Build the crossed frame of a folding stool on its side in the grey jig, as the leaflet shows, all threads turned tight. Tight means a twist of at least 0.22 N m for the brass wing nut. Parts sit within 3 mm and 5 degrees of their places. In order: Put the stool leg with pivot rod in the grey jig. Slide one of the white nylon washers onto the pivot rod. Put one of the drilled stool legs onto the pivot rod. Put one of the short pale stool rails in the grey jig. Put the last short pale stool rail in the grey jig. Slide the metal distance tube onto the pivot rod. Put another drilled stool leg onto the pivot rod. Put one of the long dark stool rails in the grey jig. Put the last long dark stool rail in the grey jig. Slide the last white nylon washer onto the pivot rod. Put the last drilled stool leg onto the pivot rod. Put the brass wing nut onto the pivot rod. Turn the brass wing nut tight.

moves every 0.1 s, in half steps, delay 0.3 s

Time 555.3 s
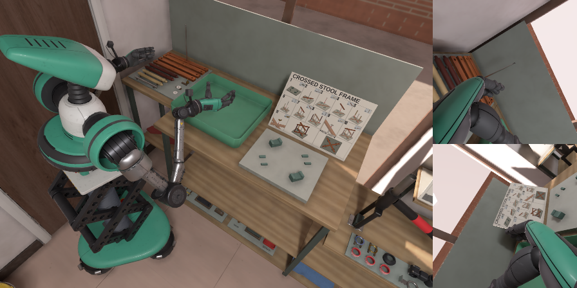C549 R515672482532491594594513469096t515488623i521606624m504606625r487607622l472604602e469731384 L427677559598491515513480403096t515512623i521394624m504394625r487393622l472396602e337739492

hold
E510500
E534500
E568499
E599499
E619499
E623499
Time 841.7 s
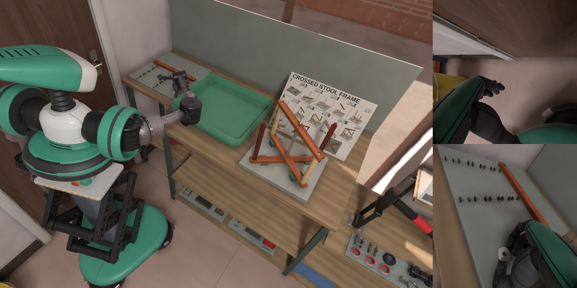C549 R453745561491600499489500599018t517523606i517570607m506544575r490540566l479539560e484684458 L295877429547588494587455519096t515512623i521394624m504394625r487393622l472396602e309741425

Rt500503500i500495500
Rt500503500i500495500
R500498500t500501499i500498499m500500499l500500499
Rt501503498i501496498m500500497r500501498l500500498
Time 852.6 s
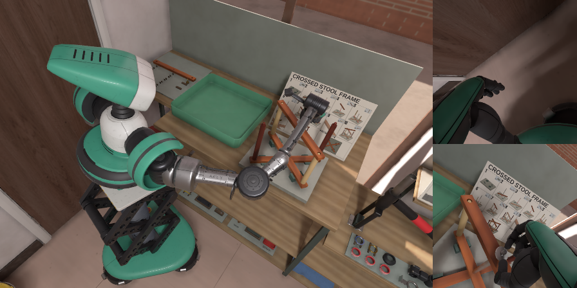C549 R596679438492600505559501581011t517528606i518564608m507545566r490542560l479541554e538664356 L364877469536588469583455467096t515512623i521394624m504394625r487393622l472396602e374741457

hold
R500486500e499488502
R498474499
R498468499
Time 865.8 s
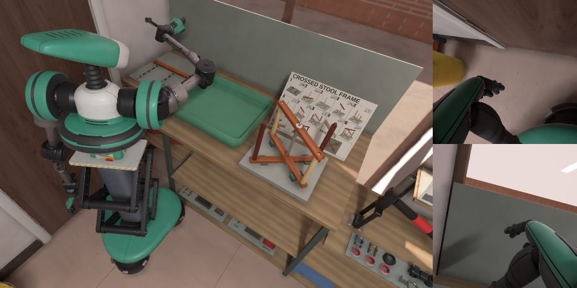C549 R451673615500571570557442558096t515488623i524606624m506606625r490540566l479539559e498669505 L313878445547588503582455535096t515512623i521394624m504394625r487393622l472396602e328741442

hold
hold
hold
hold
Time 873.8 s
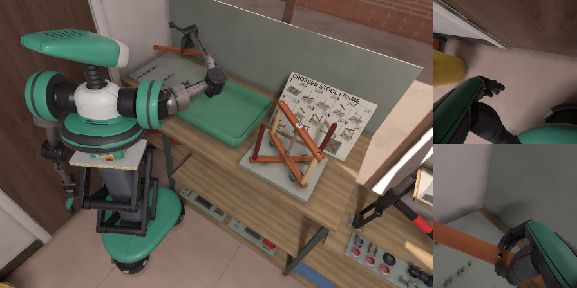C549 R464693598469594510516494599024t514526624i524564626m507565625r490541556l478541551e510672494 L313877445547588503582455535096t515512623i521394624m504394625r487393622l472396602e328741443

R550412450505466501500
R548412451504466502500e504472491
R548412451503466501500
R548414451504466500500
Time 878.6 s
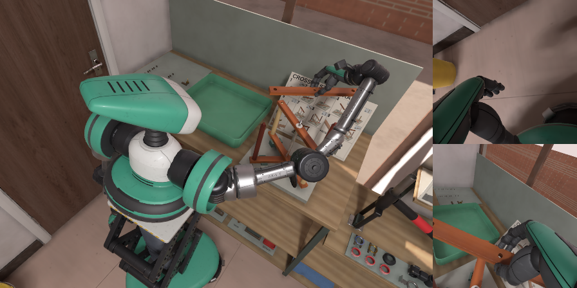C549 R601642446467594511494486599024t515526624i524564626m506565625r490543556l478542550e580655369 L384877418543588481589455493096t515512623i521394624m504394625r487393622l472396602e396741409

R492568483502498501500
R492566486508498503500
R496558488513500501500
R499546490516500501500
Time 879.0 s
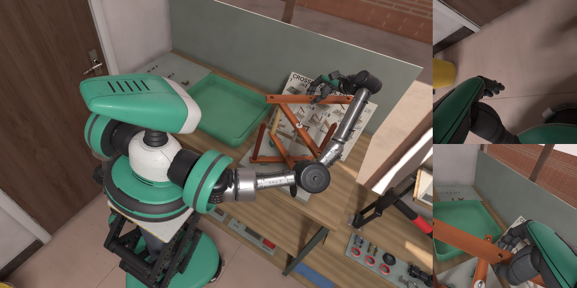C549 R599650444467594511494486599024t515526624i524564626m506565625r490543556l478542550e582661363 L383877418543588481589455493096t515512623i521394624m504394625r487393622l472396602e396741410

R500532493513500501500
R500516496
hold
R499498502502500501500
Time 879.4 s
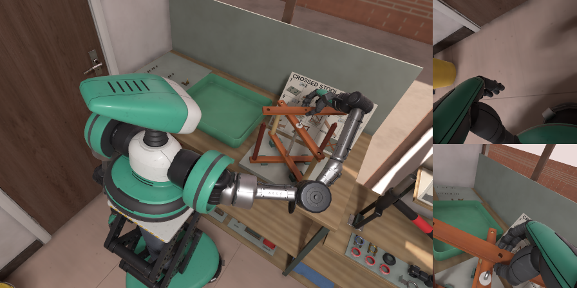C549 R598663442467592518493478597024t515526624i524564626m506565625r490543556l478542550e582669350 L383877418543588481589455493096t515512623i521394624m504394625r487393622l472396602e396741409

hold
Rt504536485i497479492m500483493
hold
hold
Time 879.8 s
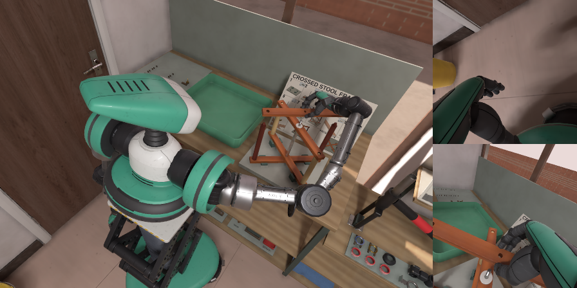C549 R598665442466591521493475597024t515526624i524564626m506565625r490543556l478542550e582670347 L383877418543588481589455493096t515512623i521394624m504394625r487393622l472396602e396741409

R501498498
hold
hold
hold
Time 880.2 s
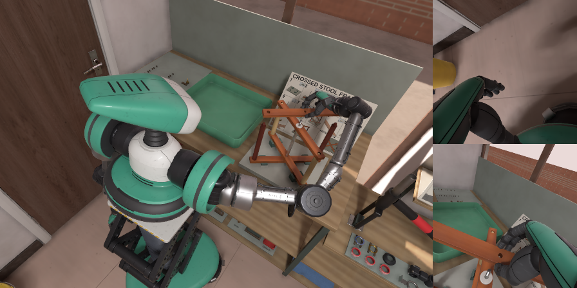C549 R598665442466591521493475597024t514526624i525564626m507565625r490543556l478542550e582670347 L383877418543588481589455493096t515512623i521394624m504394625r487393622l472396602e396741409

R499500497
R497502493498502499500
R496502491
R496502488501502498500
R496504488501502498500
R498504489
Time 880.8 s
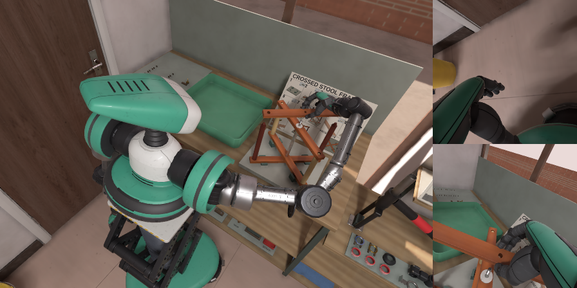C549 R598666441466592521494475597024t514526624i525564626m507565625r490543556l478542550e582670346 L383877418543588481589455493096t515512623i521394624m504394625r487393622l472396602e396741409

R496502491500502500500
R498502489500504500500
R498502489t506536485i496479492m499483492
R496502488500502500500
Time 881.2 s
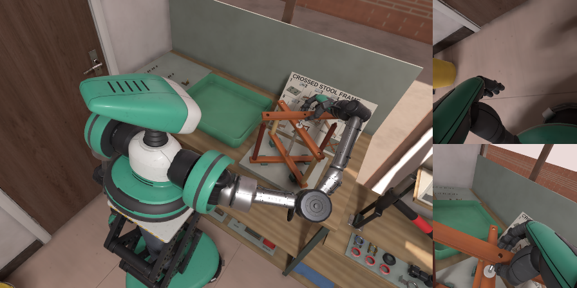C549 R597666439467592522495475597024t514526624i525564626m507565625r490543556l478542550e581670342 L383877418543588481589455493096t515512623i521394624m504394625r487393622l472396602e396741409

R496504491
R498506496
R499508502
R500510504
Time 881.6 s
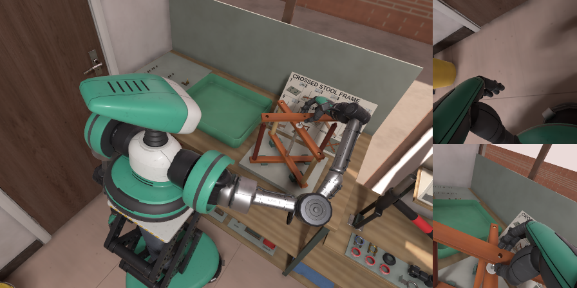C549 R597667437468592522497475597024t514526624i525564626m507565625r490543556l478542550e580670339 L383877418543588481589455493096t515512623i521394624m504394625r487393622l472396602e396741409

R500510504
R500508504
R498504503
R498502503
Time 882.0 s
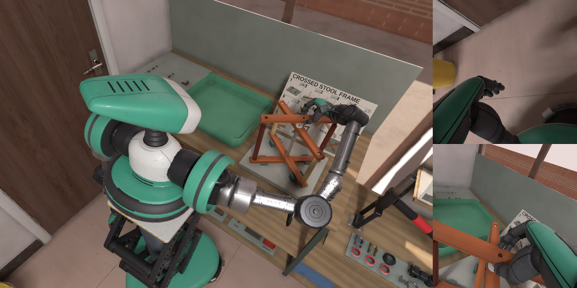C549 R596669436468592523497475597024t515526624i524564626m508565625r490543556l478542550e580670337 L383877418543588481589455493096t515512623i521394624m504394625r487393622l472396602e396741409

R498502503
R501502503498502499500
R503500502496502500500
R503498502494500498500
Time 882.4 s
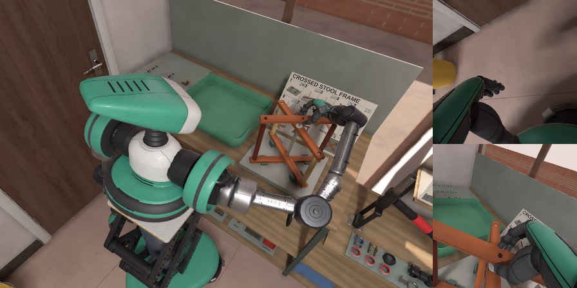C549 R596671437468592523497475597024t515526624i524564626m508565625r490543556l478542550e580670337 L383877418543588481589455493096t515512623i521394624m504394625r487393622l472396602e396741409

R502498504491500499500
R500500504487500499500
R497502505482500498500
R495502504479500499500t506536485
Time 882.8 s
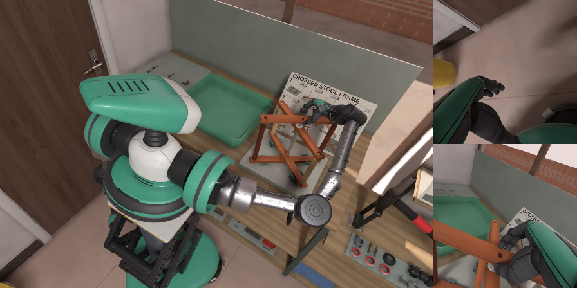C549 R597671437469593520498478597024t515526624i524564626m508565625r490543556l478542550e580671339 L383877418543588481589455493096t515512623i521394624m504394625r487393622l472396602e396741409

R495502504479500496500e505490529
R496500502486500496500
hold
R498498499
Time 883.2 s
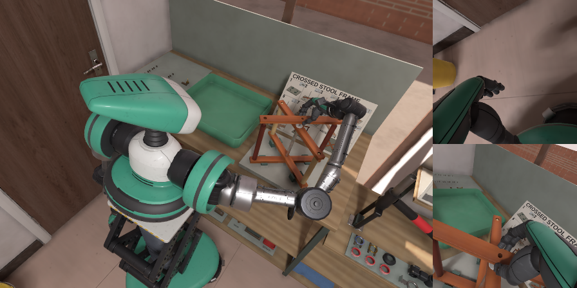C549 R597671438469595509498490599024t515526624i524564626m508565625r490543556l478542550e582670345 L383877418543588481589455493096t515512623i521394624m504394625r487393622l472396602e396741409

hold
hold
hold
hold
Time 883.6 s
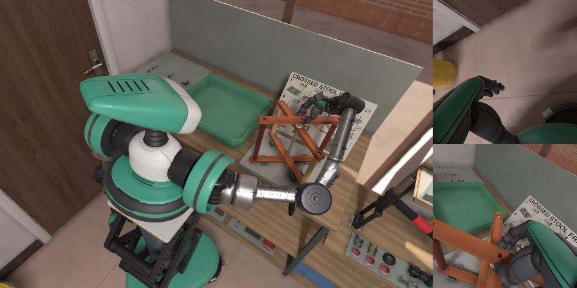C549 R596672438471596503498496600024t516526624i524564626m508565625r490543556l478542550e582669348 L384877418543588481589455493096t515512623i521394624m504394625r487393622l472396602e396741409

hold
R497498501
hold
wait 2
R498502499498496503500
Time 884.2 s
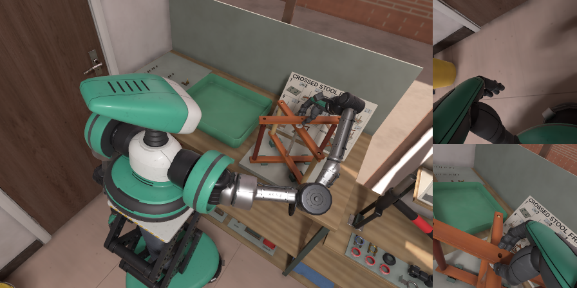C549 R596672438471596503498496600024t516526624i524564626m508565625r490543556l478542550e582669348 L384877418543588481589455493096t515512623i521394624m504394625r487393622l472396602e396741409

R498506499494490506500
R499508502
R499510502499496502500
R497510498
R498506496
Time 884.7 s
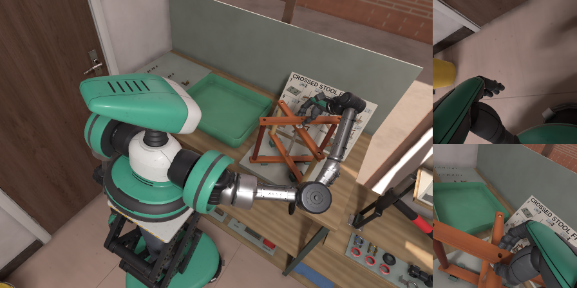C549 R596672438469595501494497600024t516526624i524564626m508565625r490543556l478542550e582669350 L383877418543588481589455493096t515512623i521394624m504394625r487393622l472396602e396741409

R498506496
R498506496
R497506501496500502500
R498506506491500504500
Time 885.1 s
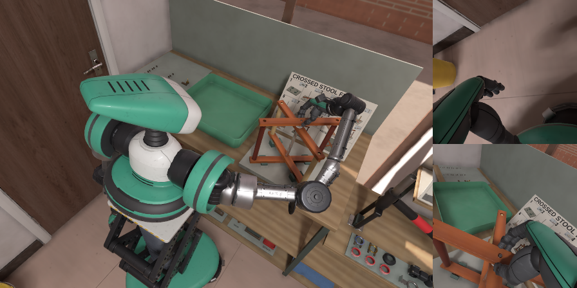C549 R596674438469595500493498600024t516526624i524564626m508565625r490543556l478542550e582670349 L384877418543588481589455493096t515512623i521394624m504394625r487393622l472396602e396741409

R498506511486500500500
R499498497504500498500
hold
hold
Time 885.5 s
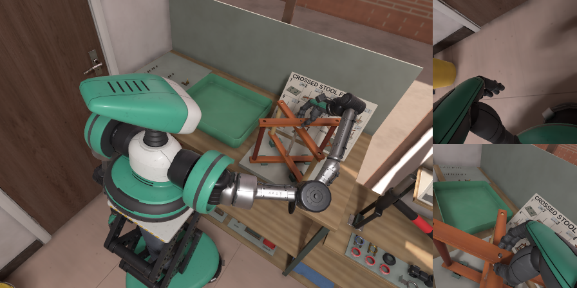C549 R596675438467594498493500600024t516526624i524564626m508565625r490543556l478542550e582670351 L383877418543588481589455493096t515512623i521394624m504394625r487393622l472396602e396741410

hold
hold
hold
hold
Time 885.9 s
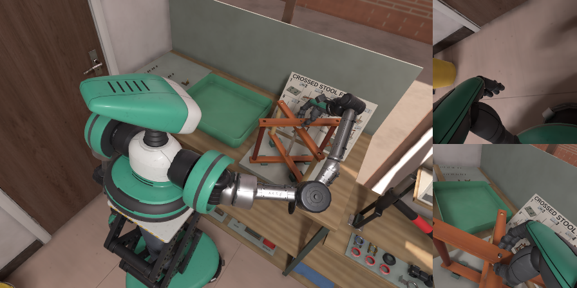C549 R596674437468595499492498600024t516526624i524564626m508564625r490543556l478542550e582670350 L383877418543588481589455493096t515512623i521394624m504394625r487393622l472396602e396741409

R498496499499500502500
R499494502496500502500
R498492503
R499490502497500501500
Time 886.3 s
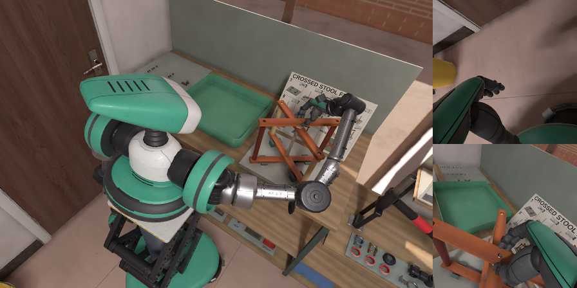C549 R596674438468595499493499600024t516526624i524564626m508564625r490543556l478542550e582670350 L383877418543588481589455493096t515512623i521394624m504394625r487393622l472396602e396741409

R499490502497500501500
R499492502496500502500
hold
hold
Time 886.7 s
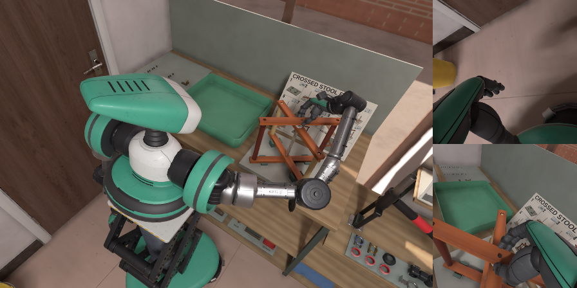C549 R597673438467594497493501600024t516526624i524564626m508564625r490543556l478542550e582669352 L384877418543588481589455493096t515512623i521394624m504394625r487393622l472396602e396741409

hold
hold
R501498503494500501500
R501500506492498502500
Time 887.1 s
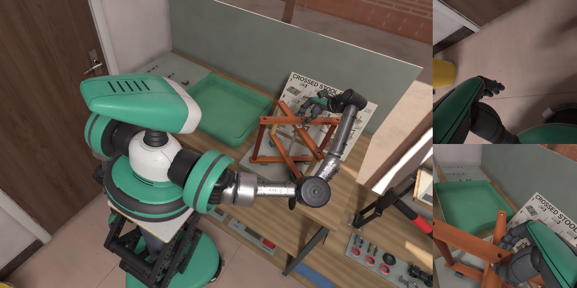C549 R597673438466594495493502600024t516526624i524564626m508564625r490543556l478542550e583669354 L384877418543588481589455493096t515512623i521394624m504394625r487393622l472396602e396741409

R501504506492498502500t503536485m498484493
R501506503
R500508500
R500508500
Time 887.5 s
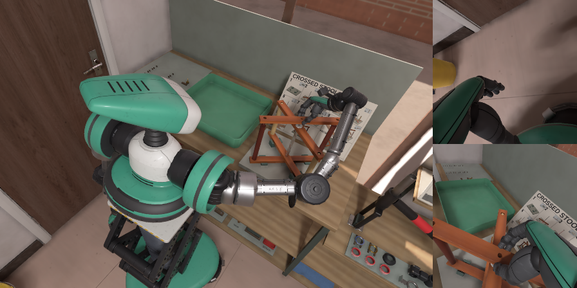C549 R597673439465593492492506599024t517526624i524564626m508564625r490543556l478542550e583669356 L383877418543588481589455493096t515512623i521394624m504394625r487393622l472396602e396741409

R501506503
R501504503
R499504497506500499500
R498502492512500496500
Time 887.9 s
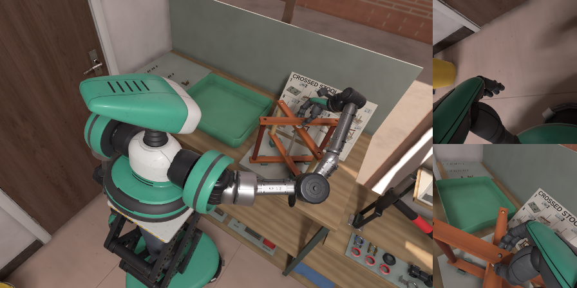C549 R597674439465593490492507599024t516526624i524564626m507564625r490543556l478542550e583669357 L383877418543588481589455493096t515512623i521394624m504394625r487393622l472396602e396741409

R503500488514500500500
R505500489514500504500
R502502497
R500504500498500499500
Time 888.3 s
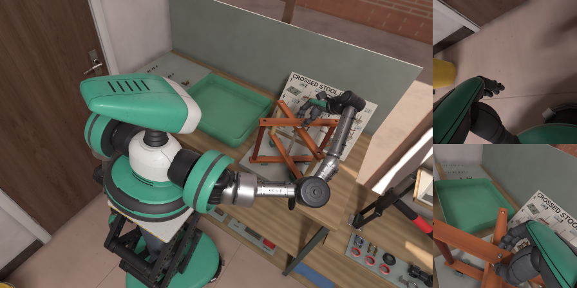C549 R597675438466594496492502600024t516526624i524564626m507565625r490543556l478542550e583670354 L384877418543588481589455493096t515512623i521394624m504394625r487393622l472396602e396741409

R500508504492500497500
R498508506490500496500
R498506503
R499506502
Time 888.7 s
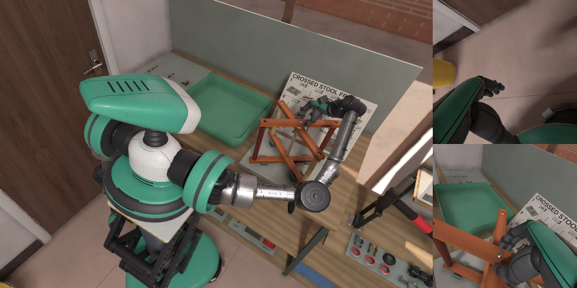C549 R597676438465594498492499600024t516526624i524564626m507565625r490543556l478542550e582671350 L383877418543588481589455493096t515512623i521394624m504394625r487393622l472396602e396741409

hold
hold
hold
R500502500t503528490i497484494m499488495
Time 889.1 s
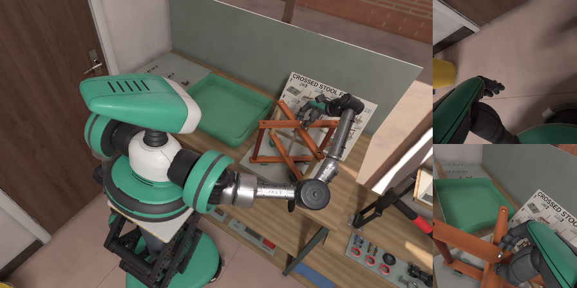C549 R597677438467594495492502600024t516526624i524564626m507565625r490543556l478542550e583671352 L383877418543588481589455493096t515512623i521394624m504394625r487393622l472396602e396741409

Rt501510498i499495499m500496499
Rt500499500i500501500m500501500
Rt500499500
Rt500499500i500502500m500502500
Rt500499500i500502500m500502500
Rt500496500i500506500m500506500r500499501l500499501
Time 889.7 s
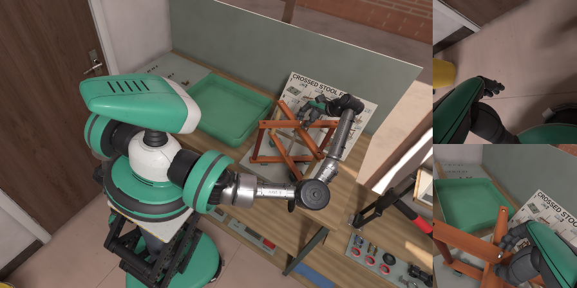C549 R597677438467594495492502600026t516524625i524565626m507565625r490543556l478542550e582671352 L383877418543588481589455493096t515512623i521394624m504394625r487393622l472396602e396741410

Rt500493500i500509500m500509500r500499502l501497503
Rt500495500m499507500r500498506l500498504
Rt500498500i500504500r500499504l501498506
Rr500497504
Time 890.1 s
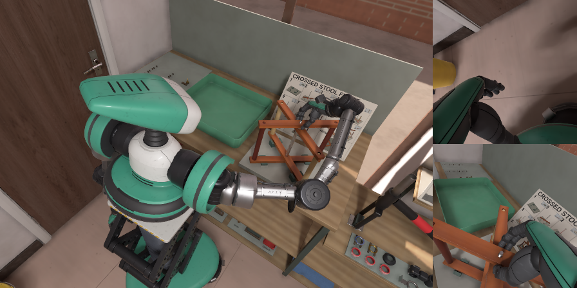C549 R597678438467594495492502600034t515521625i524570626m507570625r490543556l478542551e583671352 L383877418543588481589455493096t515512623i521394624m504394625r487393622l472396602e396741409

Rr500499505l501500504
R500496500l500500502
R498476499l500500502
R498452499r500500502
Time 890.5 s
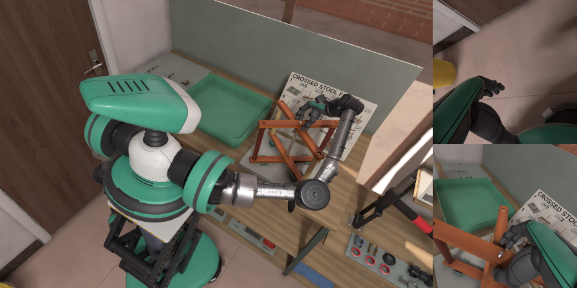C549 R597678438467594495492502600043t515518625i524576626m506575625r490540562l479539557e583671352 L383877418543588481589455493096t515512623i521394624m504394625r487393622l472396602e396741409

R499430502501500498500
R500416504503500495500
R499402513512498481500e497460531
R500396522521498466500
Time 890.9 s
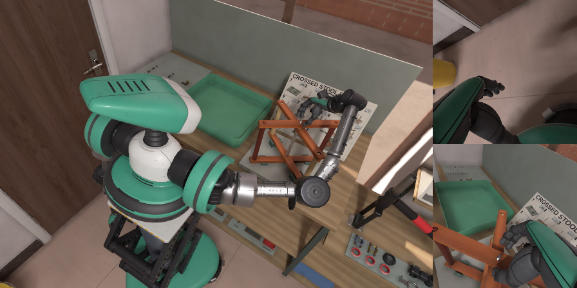C549 R597671438467594495492502600043t515518625i524576626m506575625r490540566l479539559e583670354 L383877418543588481589455493096t515512623i521394624m504394625r487393622l472396602e396741409

R499396528528500456500
R500400531530500453500
R503402533534500450500
R503404533534500450500
